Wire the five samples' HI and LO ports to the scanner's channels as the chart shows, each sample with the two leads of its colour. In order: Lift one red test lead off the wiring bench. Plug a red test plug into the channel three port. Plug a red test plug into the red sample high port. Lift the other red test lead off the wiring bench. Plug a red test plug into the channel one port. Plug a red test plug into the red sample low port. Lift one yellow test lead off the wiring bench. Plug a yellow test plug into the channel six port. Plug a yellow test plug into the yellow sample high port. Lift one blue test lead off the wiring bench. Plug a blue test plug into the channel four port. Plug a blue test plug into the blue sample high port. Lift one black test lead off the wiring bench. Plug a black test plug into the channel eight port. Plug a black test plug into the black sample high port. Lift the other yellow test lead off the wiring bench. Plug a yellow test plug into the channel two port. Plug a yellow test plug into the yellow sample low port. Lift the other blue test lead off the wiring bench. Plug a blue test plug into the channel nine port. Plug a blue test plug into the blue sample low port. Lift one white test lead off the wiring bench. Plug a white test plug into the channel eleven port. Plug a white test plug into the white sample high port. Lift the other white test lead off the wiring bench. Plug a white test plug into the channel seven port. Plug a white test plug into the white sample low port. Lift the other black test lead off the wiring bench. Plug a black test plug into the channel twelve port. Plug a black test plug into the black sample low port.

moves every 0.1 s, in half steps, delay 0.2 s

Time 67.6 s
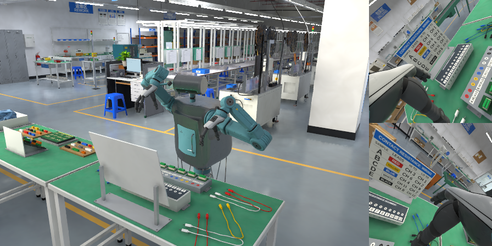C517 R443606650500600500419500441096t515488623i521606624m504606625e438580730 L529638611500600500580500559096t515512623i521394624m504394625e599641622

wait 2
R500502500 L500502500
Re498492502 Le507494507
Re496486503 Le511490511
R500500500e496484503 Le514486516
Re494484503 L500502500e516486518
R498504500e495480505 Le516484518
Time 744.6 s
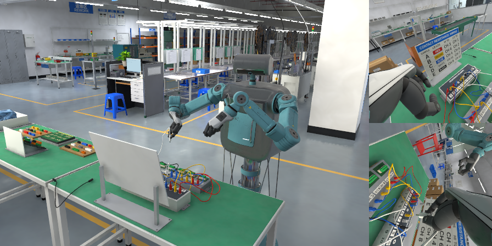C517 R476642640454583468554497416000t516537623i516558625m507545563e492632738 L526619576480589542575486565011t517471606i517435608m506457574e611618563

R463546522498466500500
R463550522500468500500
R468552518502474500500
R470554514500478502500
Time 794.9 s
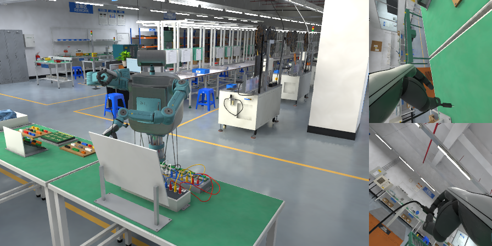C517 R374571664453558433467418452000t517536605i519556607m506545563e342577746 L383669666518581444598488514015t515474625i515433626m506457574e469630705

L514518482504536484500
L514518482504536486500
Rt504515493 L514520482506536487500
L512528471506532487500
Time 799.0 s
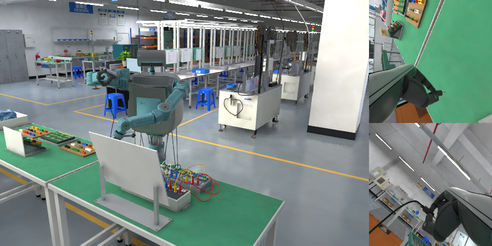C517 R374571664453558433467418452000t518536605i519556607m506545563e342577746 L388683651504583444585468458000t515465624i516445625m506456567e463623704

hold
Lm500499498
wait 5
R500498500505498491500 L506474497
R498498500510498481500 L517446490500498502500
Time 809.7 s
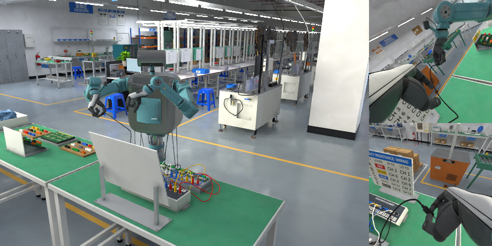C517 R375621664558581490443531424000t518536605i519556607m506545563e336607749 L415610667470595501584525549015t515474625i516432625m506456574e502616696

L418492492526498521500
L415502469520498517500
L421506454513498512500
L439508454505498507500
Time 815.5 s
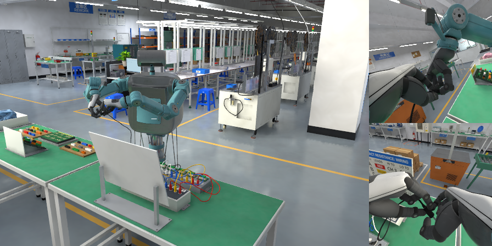C517 R375621664558581490443531424012t518527607i518565608m506545569e336607749 L377615661441578522579551532000t515462624i518442625m506455563e473621700

R479472504
R475464505m500500501 L500500500498500498500
R474466511500498502500 L508504501493496491500
R476478517498494504500 L518508500488492484500
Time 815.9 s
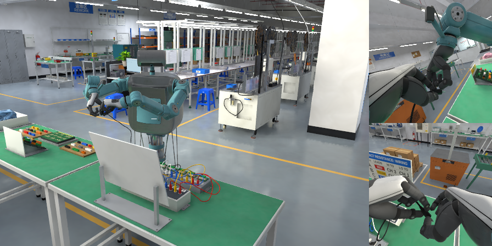C517 R373617665558581490443531424011t518529607i518565608m506544574e335606749 L377615661441578522579551532000t516462624i518442625m506455563e473621700

R482490532495488505500 L542520499483490478500
R487498543495486507500 L563532498479488473500
R492506549495484509500 L581546500479488473500
R493512554495484507500 L588552503483488476500
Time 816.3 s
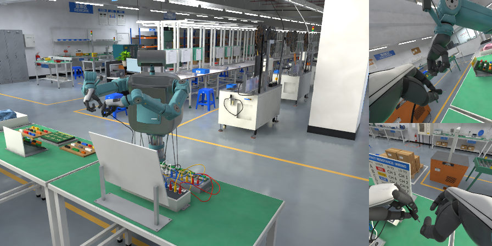C517 R368612669556582491446528421010t518529607i517565608m506544574e331604752 L382618661448585513583546532000t516462624i518442625m506455563e477622699

R495516556495484507500 L592558505485490478500
R496518552495484507500 L590560507484492480500
R496520546495484509500 L590562509484492480500
R499518538495484509500 L587562511486492480500e584516522
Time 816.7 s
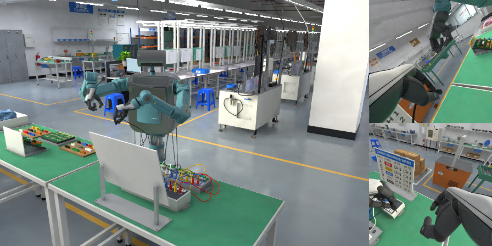C517 R366615680552585493454521414010t518529607i517565608m506544574e324608760 L400628661464593496587535534000t516462624i518442625m506455563e494627699

R499512524497486508500 L585564512486492480500t506475489
R499506510498490504500 L583566516486492480500
R500504502 L580570518486492480500
R500502500500498500500 L578572520486490480500
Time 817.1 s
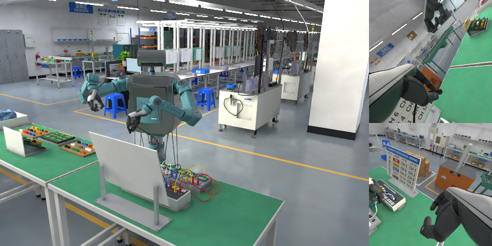C517 R365618688547588495462515409010t518529607i517565608m506544574e320611766 L419642663478596484589527536000t517462624i518442625m506455563e512632704

L576576521486490480500
L572578525485490478500
L566584524483490476500
L558588523481488475500
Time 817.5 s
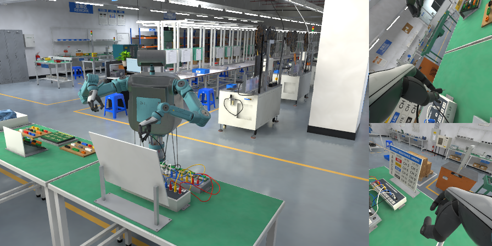C517 R365619688547588496464514408010t518529607i517565608m506544574e320611767 L437657666493596473590518540000t519462624i518442625m506455563e527635713

R500500500 L544590519479488473500
L527588511479488471500t502475489
L503584492481488474500
L483576474483488478500
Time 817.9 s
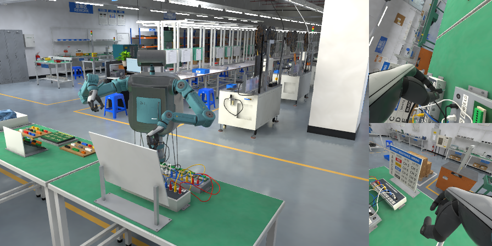C517 R365619688547588496464514408010t518529607i517565608m506544574e320611767 L450675671512591460589508546000t519462624i518442625m506455563e534640722

L472556464488494486500
L472534466
L483516478
L493506491500500500500
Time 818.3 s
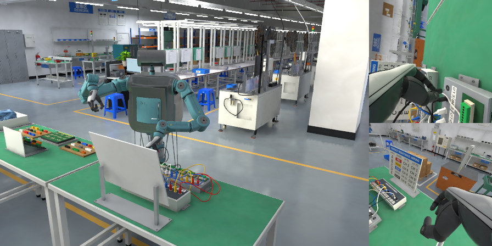C517 R365619688547588496464514408010t518529607i517565608m506544574e320611767 L448690666529582451586500552000t518462624i518442625m506455563e524649725

hold
hold
hold
L502508496502500496500
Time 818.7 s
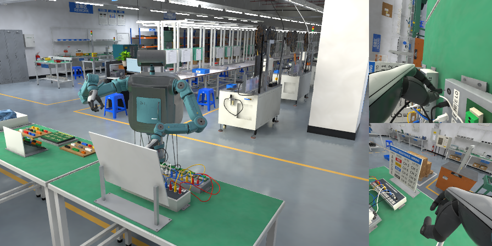C517 R365619688547588496464514408010t518529607i517565608m506544574e320611767 L446692663529582451586500552000t518462624i518442625m506455563e521650724

L503514494503500494500
L502514496
L500510498500500498500
L500508500
L500508500
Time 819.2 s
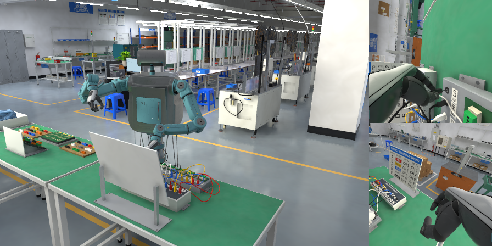C517 R365619688547588496464514408010t518529607i517565608m506544574e320611767 L447695663531582452586498551000t518462624i518442625m506455563e520650724

L500510500
L500510500
hold
hold
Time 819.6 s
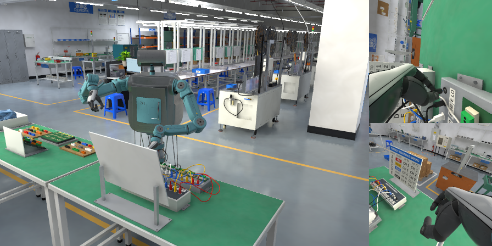C517 R365619688547588496464514408010t518529607i517565608m506544574e320611767 L447696663532581452586497552000t518462624i518442625m506455563e520651724

hold
L500508500t504470485i505531483
L500512502t504468484i505532482
L504518502t505468484
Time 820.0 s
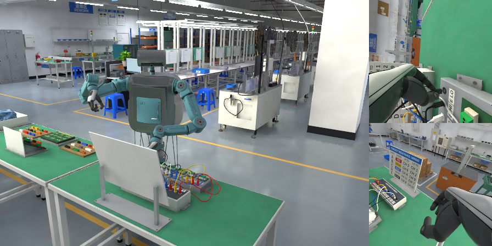C517 R365619688547588496464514408010t518529607i517565608m506544574e320611767 L447697663532581452586497552000t517462624i518442625m506455563e519651724

L505522505
L507524505
L509528507
L511532507
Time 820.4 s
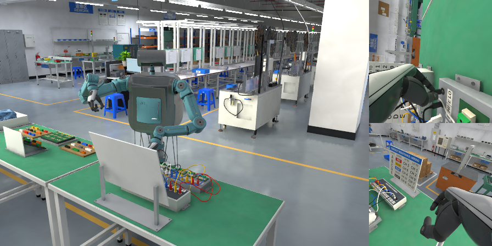C517 R365618688547588496464514408010t518529607i517565608m506544574e320611767 L447698663531581451586498551000t515462624i516442625m507455563e519651725

L511530505
L511528505t504467483i506532483
L509526505
L506514501
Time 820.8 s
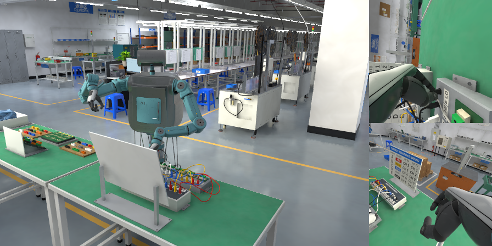C517 R365619688547588496464514408010t518529607i517565608m506544574e320611767 L447700663531581450586499551000t515461624i516442625m507455563e520652726

L502502496
L502500496
hold
hold
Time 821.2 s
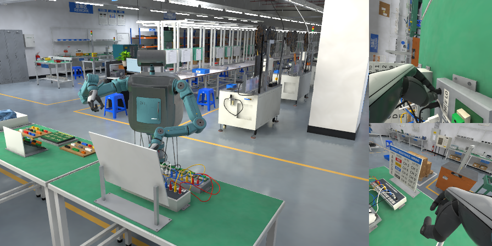C517 R365619688547588496464514408010t518529607i517565608m506544574e320611767 L447700663531581451586498552000t515461624i516441625m507455563e520652726

Lt502483493i503517493
Lt499500500i500501500
Lt500501500i500499500
Lt500501500i499499500
Lt500501500i500499500
Lt500502500i500498500
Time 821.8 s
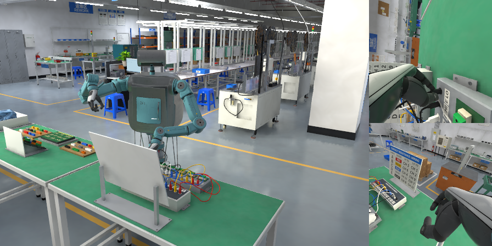C517 R365618688547588496464514408010t518529607i517565608m506544574e320611767 L447700663532582452586497552001t515463624i517439626m507455563e520652725

Lt500511500i499492500m500502503
Lt500510500i499491499m500502505
Li499494499m500501509
Li499500500m500500506
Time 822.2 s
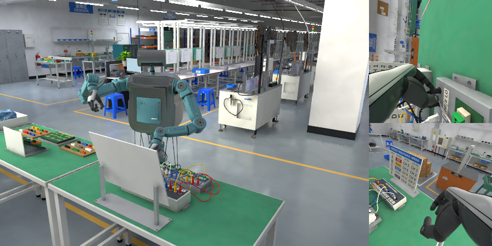C517 R365619688547588496464514408010t518529607i517565608m506544574e320611767 L447700663532582452586497552006t515466624i516436626m507456563e520652725

L498494502m500499506
L495484505m500500502
L495470509m500500502
L492460513i500501500
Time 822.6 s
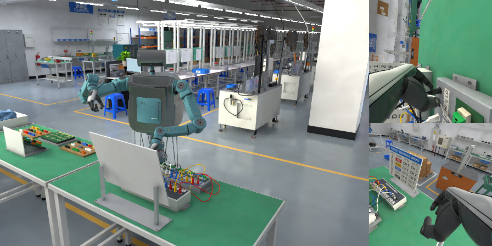C517 R365619688547588496464514408010t518529607i517565608m506544574e320611767 L447699664532582452586497551015t515474624i515431626m507457573e520652725

L489456523
L487456537
L490446547502498502500e502496496
L494430550505496507500e503492490
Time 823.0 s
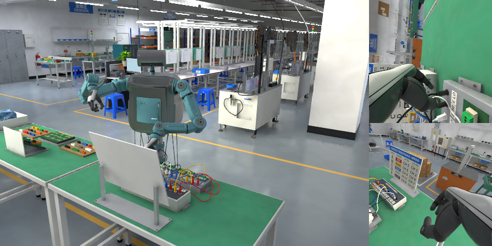C517 R365619688547588496464514408010t518529607i517565608m506544574e320611767 L446692666532582452586497551015t515474624i515432626m507457574e520651724

L499416540511494509500
L505408525513492512500
L513404512513492512500
L518402502513492510500
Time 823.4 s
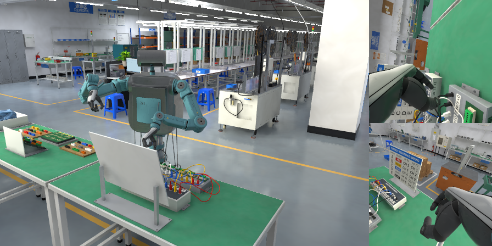C517 R365619688547588496464514408010t518529607i517565608m506544574e320612767 L444676677528585457584499554015t515474624i515432626m507457574e520650723

L521402496513494510500
L521404492513494512500
L522404489512492514500
L524404487516490514500
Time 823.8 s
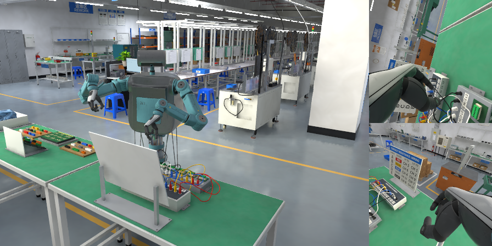C517 R365619688547588496464514408010t518529607i517565608m506544574e320611767 L448655678523591466582501558015t515474624i515432626m507457574e520644717

L520420488516490514500e496462469
L513450492515492512500e504470480
L507476495509494509500e507482491
hold
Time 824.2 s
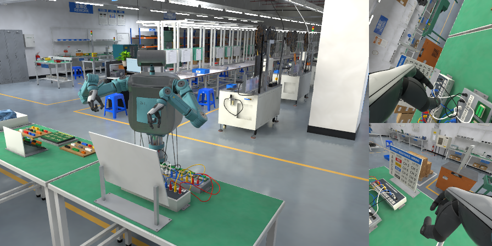C517 R365619688547588496464514408010t518529607i517565608m506544574e320611767 L451639676516596476578503562015t515474624i515432626m507457574e519637710

hold
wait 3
L500502498
hold
L502502500
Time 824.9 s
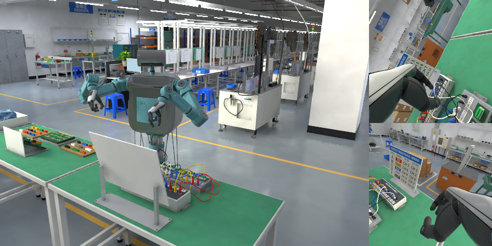C517 R365619688547588496464514408010t518529607i517565608m506544574e320611767 L452636676513597480576504565015t515474624i515432626m507457574e520635709

hold
L500500500
hold
hold
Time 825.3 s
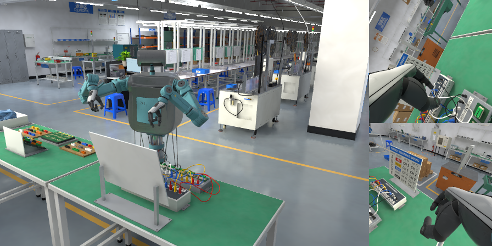C517 R365619688547588496464514408010t518529607i517565608m506544574e320611767 L452636676513597480576503565015t515474624i515432626m507457574e520635709

hold
hold
hold
hold
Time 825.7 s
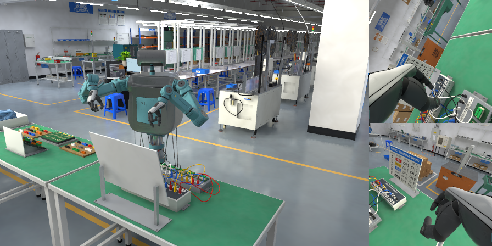C517 R365619688547588496464514408010t518529607i517565608m506544574e320611767 L452636675513597480576504565015t515474624i515432626m507457574e520635709

hold
hold
hold
hold
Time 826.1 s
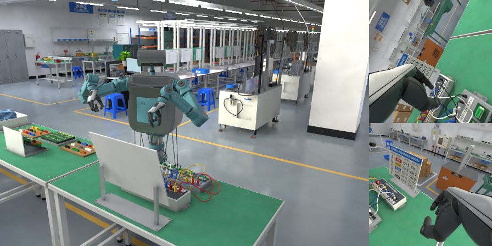C517 R365619688547588496464514408010t518529607i517565608m506544574e320611767 L452636675513597480576504565015t515474624i515432626m507457574e520635709

done
